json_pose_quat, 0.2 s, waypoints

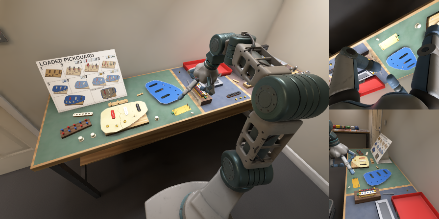R 545 -149 196, 31 8 -95, 84 44 31, 24, tips 0 -22 128, 124 0 138, 0 21 127, -124 0 138. Base. Head -13 47. Camera 18 145 647, 67 -16 -73, -23 -97 0
{"arm": {"position": [0.545, -0.149, 0.196], "rotation": [0.113, 0.517, 0.841, 0.115], "gripper": 0.024, "thumb": [0.000, -0.022, 0.128], "index": [0.124, 0.000, 0.138], "middle": [0.000, 0.021, 0.127], "ring": [-0.124, 0.000, 0.138]}, "base": [0.000, 0.000, 0.000], "head": [-0.230, 0.813]}

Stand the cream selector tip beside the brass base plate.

{"arm": {"position": [0.543, -0.145, 0.211], "rotation": [0.063, 0.603, 0.780, 0.156], "thumb": [0.000, -0.022, 0.127], "middle": [0.000, 0.022, 0.127], "ring": [-0.125, 0.000, 0.138]}}
